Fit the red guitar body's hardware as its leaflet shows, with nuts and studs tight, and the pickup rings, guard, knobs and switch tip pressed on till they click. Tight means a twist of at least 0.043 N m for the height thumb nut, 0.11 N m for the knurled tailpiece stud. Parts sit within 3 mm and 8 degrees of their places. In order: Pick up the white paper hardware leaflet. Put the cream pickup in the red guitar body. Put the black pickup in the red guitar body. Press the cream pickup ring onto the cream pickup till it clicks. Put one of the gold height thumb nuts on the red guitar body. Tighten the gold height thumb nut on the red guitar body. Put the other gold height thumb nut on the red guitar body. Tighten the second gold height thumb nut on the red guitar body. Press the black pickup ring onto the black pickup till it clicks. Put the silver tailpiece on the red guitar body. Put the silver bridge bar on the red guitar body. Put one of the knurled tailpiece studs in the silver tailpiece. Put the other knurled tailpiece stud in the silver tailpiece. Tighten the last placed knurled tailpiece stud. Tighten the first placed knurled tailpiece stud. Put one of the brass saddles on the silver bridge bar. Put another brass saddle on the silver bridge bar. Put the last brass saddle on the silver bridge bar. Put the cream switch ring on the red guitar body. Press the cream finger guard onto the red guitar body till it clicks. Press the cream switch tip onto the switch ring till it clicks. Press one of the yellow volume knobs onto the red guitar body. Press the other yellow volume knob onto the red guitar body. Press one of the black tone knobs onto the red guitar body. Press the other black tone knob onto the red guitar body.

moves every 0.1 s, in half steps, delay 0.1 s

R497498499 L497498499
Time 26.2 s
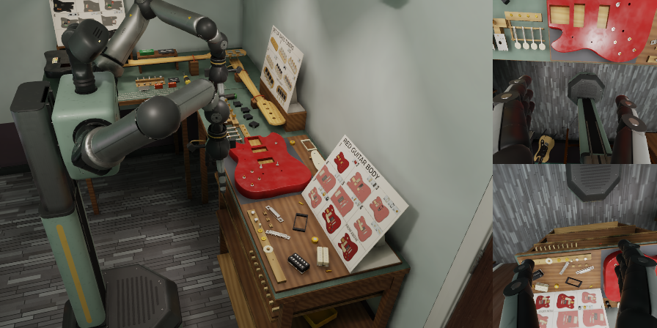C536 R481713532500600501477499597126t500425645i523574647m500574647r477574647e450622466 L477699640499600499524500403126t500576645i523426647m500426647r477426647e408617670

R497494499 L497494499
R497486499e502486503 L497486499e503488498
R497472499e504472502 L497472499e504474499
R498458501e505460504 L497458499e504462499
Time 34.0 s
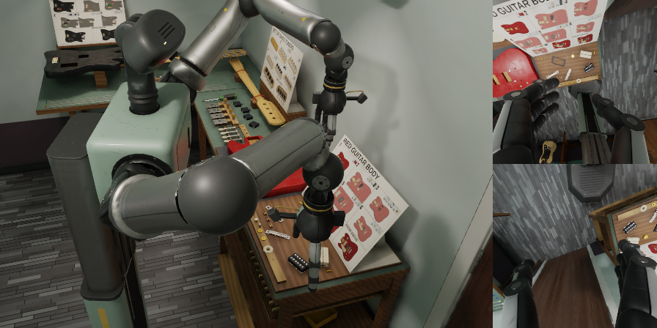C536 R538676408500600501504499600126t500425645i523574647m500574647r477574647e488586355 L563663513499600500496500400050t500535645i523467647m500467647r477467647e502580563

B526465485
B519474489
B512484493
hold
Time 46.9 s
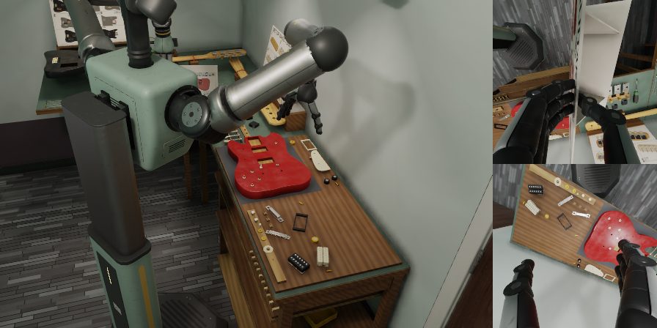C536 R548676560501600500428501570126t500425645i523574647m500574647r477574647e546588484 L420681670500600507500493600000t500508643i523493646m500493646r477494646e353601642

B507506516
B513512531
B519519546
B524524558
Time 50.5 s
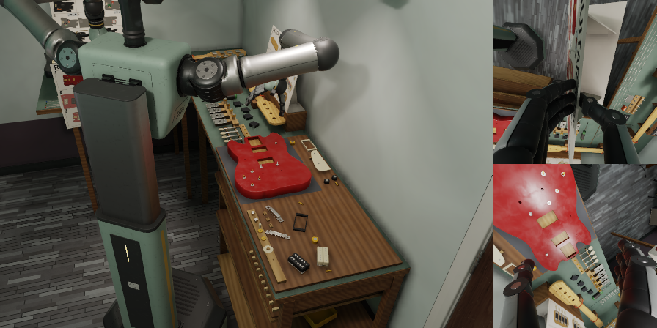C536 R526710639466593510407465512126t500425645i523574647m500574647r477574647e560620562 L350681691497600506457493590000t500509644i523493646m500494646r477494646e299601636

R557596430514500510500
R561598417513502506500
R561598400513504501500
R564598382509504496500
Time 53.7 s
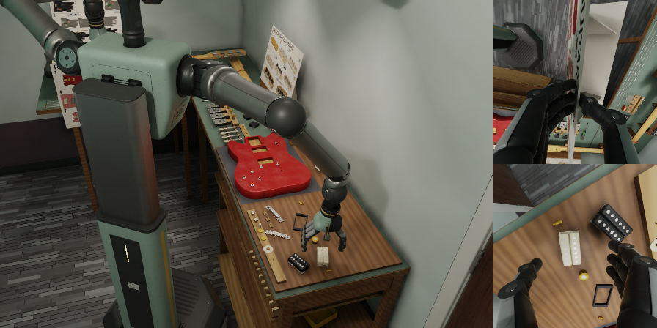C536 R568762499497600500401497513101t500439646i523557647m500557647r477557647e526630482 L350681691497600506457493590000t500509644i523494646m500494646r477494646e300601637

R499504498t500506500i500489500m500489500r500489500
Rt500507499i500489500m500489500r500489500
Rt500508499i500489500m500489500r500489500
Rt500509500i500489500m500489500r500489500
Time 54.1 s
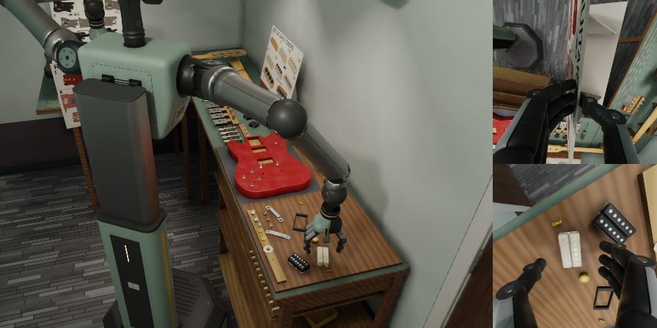C536 R568763499497600500401497513080t500446645i523544646m500544646r477544646e526632483 L350681691497600506457493590000t500509644i523494646m500494646r477494646e300601637

Rt500510500i500495500m500495500r500495500
Rt500510500i500495500m500495500r500495500
R496498498t500510500i500496500m500496500r500496500
Rt500510500
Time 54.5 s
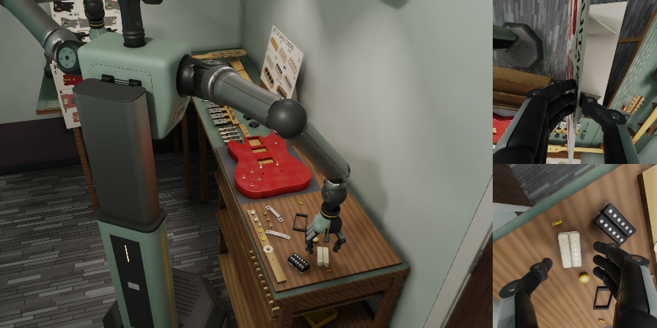C536 R568763499497600500401497513062t500456645i523536646m500536646r477536646e526631483 L350681691497600506457493590000t500509644i523494646m500494646r477494646e300601637

Ri500496500m500496500r500496500
Rt500501500i500499500m500499500r500499500
Rt500502500 Li500516491m500514493
R502500496t500502500
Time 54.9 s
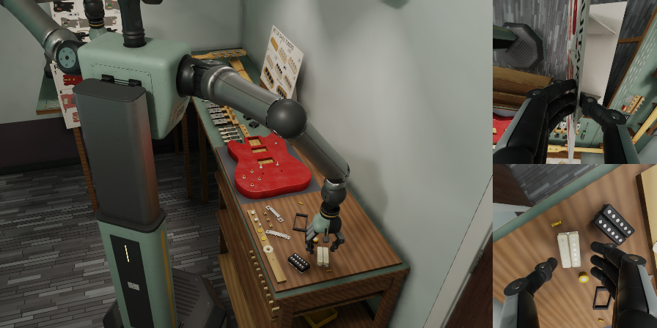C536 R567763499497600500401497513052t500463645i523532647m500532647r477532647e526631482 L350681691497600506457493590000t500509644i523494646m500494646r477494646e300601637

R507504493
R509508492502498499500
R504514495
R501518497500500500500
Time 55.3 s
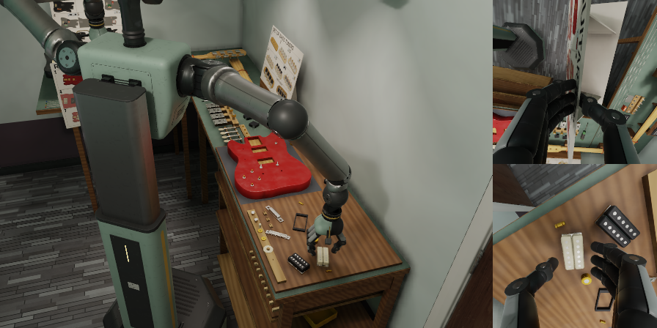C536 R569764498498600500401498513051t500465645i523533647m500533647r477533647e527632483 L350681691497600506457493590000t500509644i523494646m500494646r477494646e300601637

R500522500
R499522498
R499516498
R499510498
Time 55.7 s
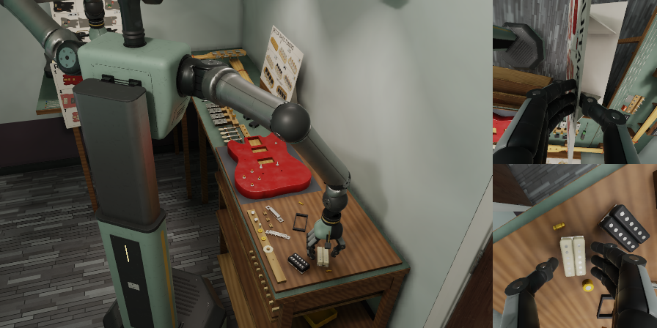C536 R569769498497600500401497513050t500465645i523533647m500533647r477533647e529635484 L350681691497600506457493590000t500509644i523494646m500494646r477494646e300601637

R497504499
hold
hold
hold
Rt500503500i500497500m500497500r500497500
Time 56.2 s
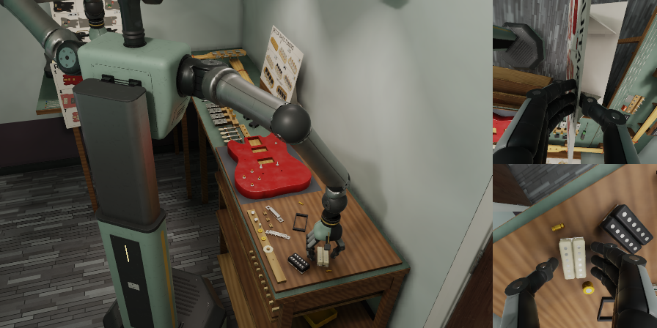C536 R569770498498600500401498513050t500465645i523533647m500533647r477533647e529636485 L350681691497600506457493590000t500509644i523494646m500494646r477494646e300601637

Rt500505500i500495500m500495500r500495500
Rt500505500
Rt500505500i500495500m500495500r500495500
Rt500505500i500495500m500495500r500495500
Rt500505500i500495500m500495500r500495500
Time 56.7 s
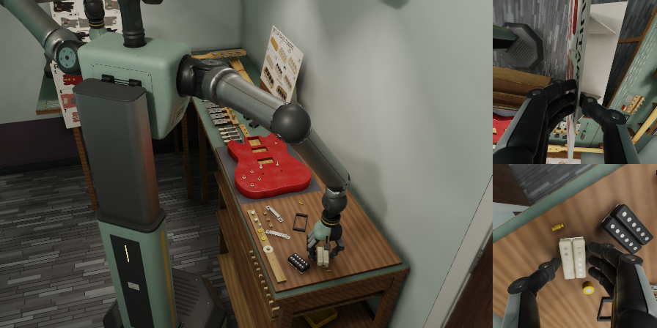C536 R569770498498600500401498513041t500470645i523528647m500528647r477528647e529636485 L350681691497600506457493590000t500509644i523494646m500494646r477494646e300601637

Rt500501500i500495500m500495500r500495500
R499500498t500499500i500499500m500499500r500499500
Rt500507498i500498499m500498499r500498499
Rt500513497i500496499m500496499r500496499
Rt500518495i500493498m500493498r500493498
Rt500516495r500492498
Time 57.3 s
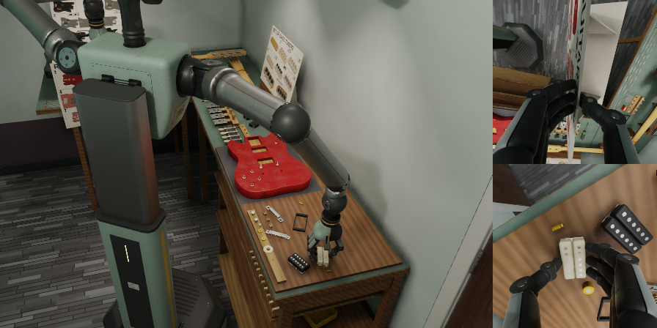C536 R569770498498600500401498513035t500472645i523524646m500524647r477524647e529636485 L350681691497600506457493590000t500509644i523494646m500494646r477494646e300601637

Ri500492498m500491498r500491498
hold
R499498498
R499496498e495502496
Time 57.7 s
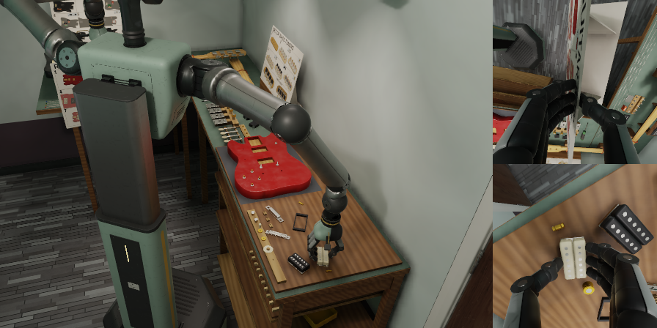C536 R569770498498600500401498513033t500473645i523524646m500524647r477524647e529636485 L350681691497600506457493590000t500509644i523494646m500494646r477494646e300601637

R499494498e495500496
R499490498e495494496
R499484498e491492494
R497476499e492484495
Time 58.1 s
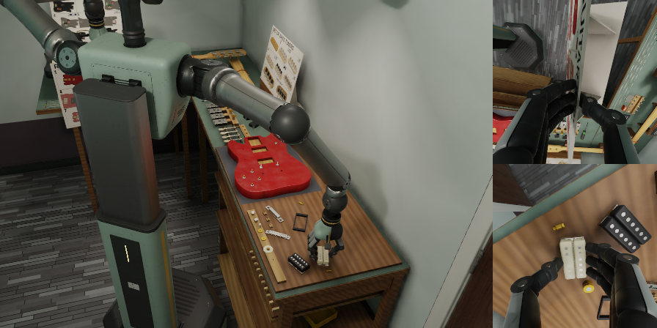C536 R569769498498600500401498513033t500473645i523524646m500524647r477524647e528636484 L350681691497600506457493590000t500509644i523494646m500494646r477494646e300601637

R497452499e485466491
R496416505e471442485
R489406527500506500500e471442488
R477428570500516500500e481466493
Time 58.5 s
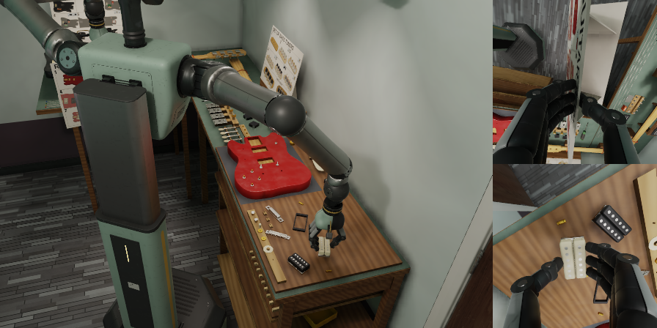C536 R569756499498600500401498513033t500473645i523524646m500524647r477524647e525629482 L351681691497600506457493590000t500509644i523494646m500494646r477494646e300601637

R467460607500524500500e501498502
R466484623500528500500
R466498623500528500500
R464500624500528500500e545530528
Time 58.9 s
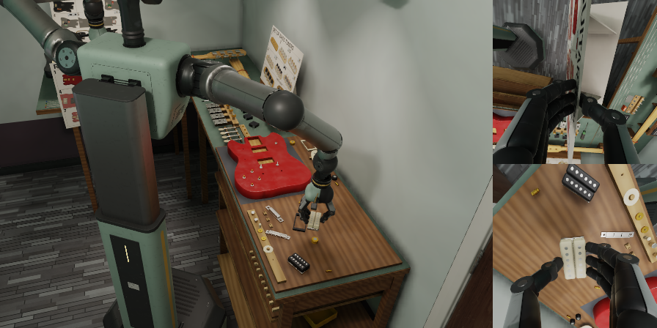C536 R562748522498600501405498531033t500473645i523524646m500524647r477524647e524625482 L350681691497600506457493590000t500509644i523494646m500494646r477494646e300601637

R465498621501526502500e548536533
R462498625503528501500
R459498624503528501500
R462498625500528500500
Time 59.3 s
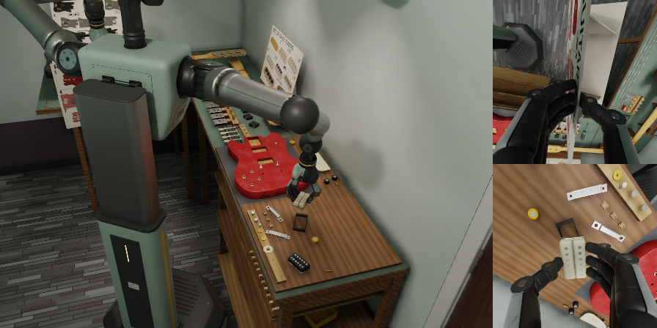C536 R554749550498600502413497550033t500473645i523524646m500524647r477524647e535632490 L350681691497600506457493590000t500509644i523494646m500494646r477494646e300601637

R463498622500528500500
R463498622503528501500
R462498625503528501500
R463498622500528500500
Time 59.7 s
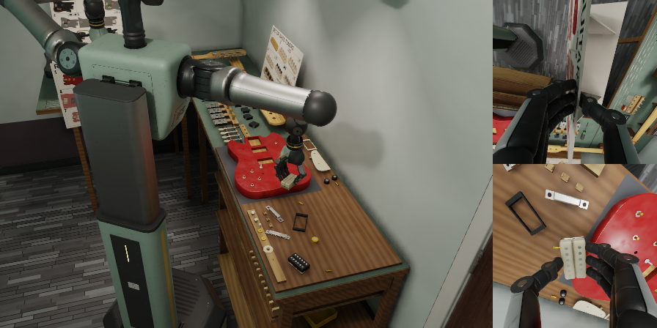C536 R546749577498600502426497567033t500473645i523524646m500524647r477524647e550638509 L350681691497600506457493590000t500509644i523494646m500494646r477494646e300601636

R461498623500528500500
R462498621501528502500e535516637
R462496625501528502500e524508642
R463496627502528499500
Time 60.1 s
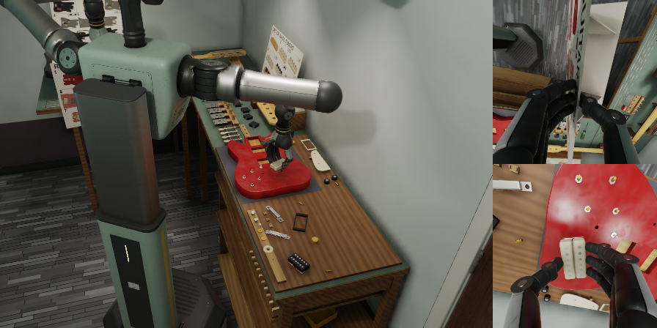C536 R538749605498600502441497581033t500473645i523524646m500524647r477524647e560643537 L350681691497600506457493590000t500509644i523494646m500494646r477494646e300601636

R463500619500528500500
R462498621501528502500
R463498622503530501500
R461500623502532499500
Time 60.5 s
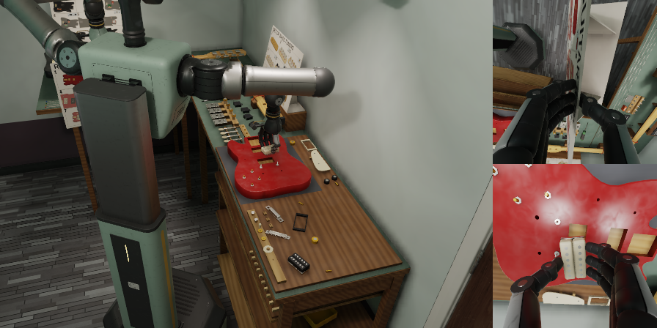C536 R530749632499600502459497591033t500473645i523524646m500524647r477524647e561646567 L350681691497600506457493590000t500509644i523494646m500494646r477494646e299601636

R466512606500528500500e462514611
R477534567e468518576
R489540531e480518539
R497524507
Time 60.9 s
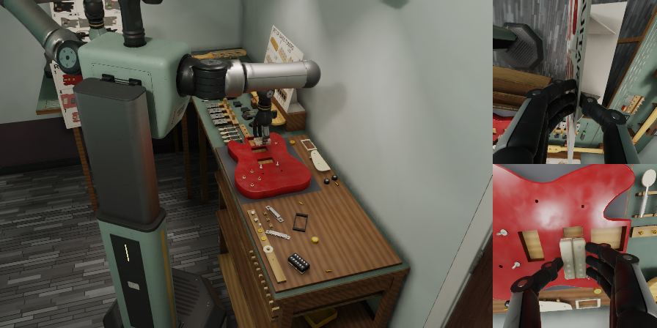C536 R524754652499600502474498596033t500473645i523524646m500524647r477524647e553649589 L350681691497600506457493590000t500509644i523494646m500494646r477494646e299601636

hold
hold
hold
hold
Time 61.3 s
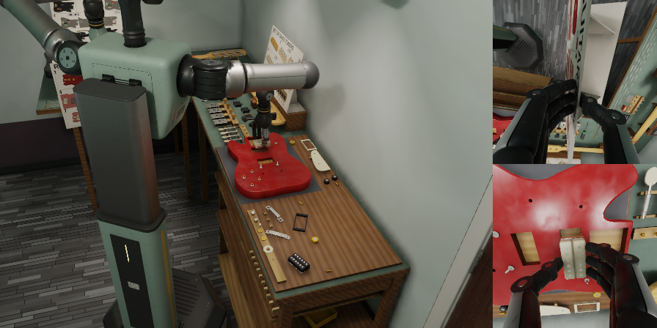C536 R524756652499600503474497596033t500473645i523524646m500524647r477524647e552650591 L350681690497600506457493590000t500509644i523494646m500494646r477494646e299601636

hold
R498502497501502497500
R496504493502502496500
R492506491503500493500
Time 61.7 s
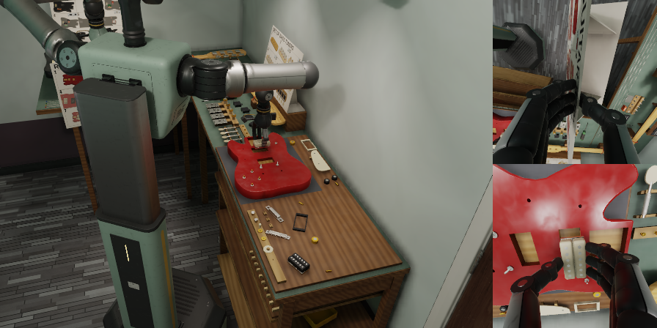C536 R524756652501600503474497597033t500473645i523524646m500524647r477524647e552651591 L350681691497600506457493590000t500509644i523494646m500494646r477494646e299601636

R493506493503500493500
R493506493503500493500
R494506494503500493500
R495506496
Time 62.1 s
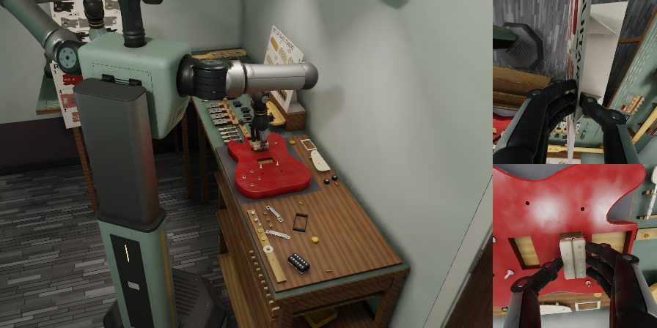C536 R522758651505600505474497597033t500473645i523524646m500524647r477524647e552652591 L350681691497600506457493590000t500509644i523494646m500494646r477494646e299601636

R497508495
R497504495
R497502495
R498504497499500506500
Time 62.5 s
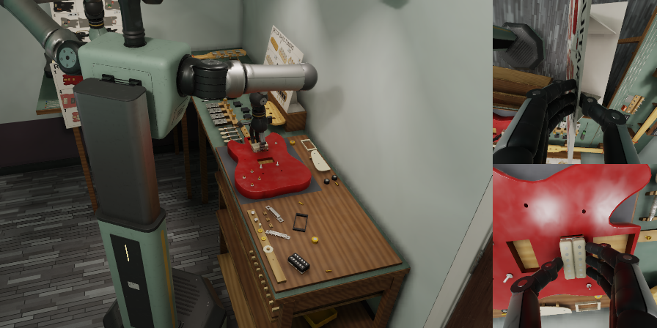C536 R522759651506600505474497597033t500473645i523524646m500524647r477524647e551653592 L350681691497600506457493590000t500509644i523494646m500494646r477494646e299601636

R502506499498500511500
R503508498498500508500
R502508499499500506500
R501508497
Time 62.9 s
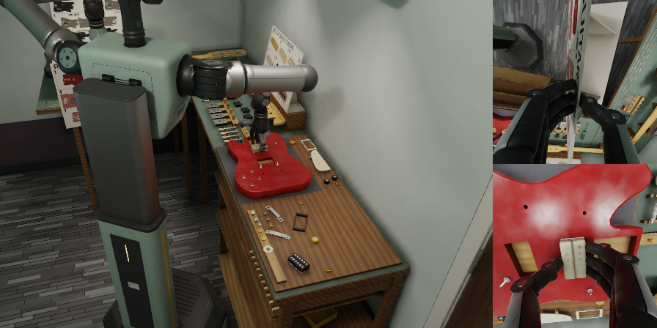C536 R522762651501600504474497597033t500473645i523524646m500524647r477524647e552653591 L350681691497600506457493590000t500509644i523494646m500494646r477494646e299601636

R501506497
R501504497501500502500
hold
hold
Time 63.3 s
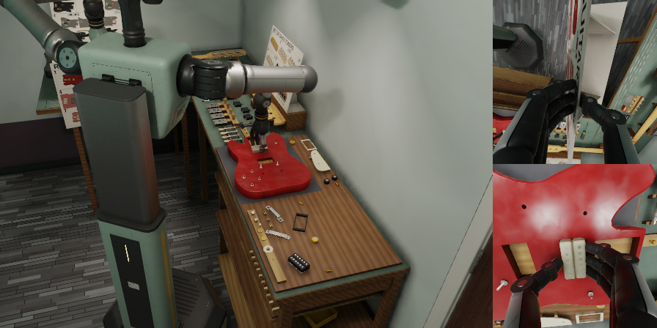C536 R522763651500600504474496597033t500473645i523524646m500524647r477524647e552654591 L350681691497600506457493590000t500509644i523494646m500494646r477494646e299601636

Rt500512497i500493498m500493498r500493498
Rt500505499i500497499m500497499r500497499
Rt500499500i500501500m500501500r500501500
hold
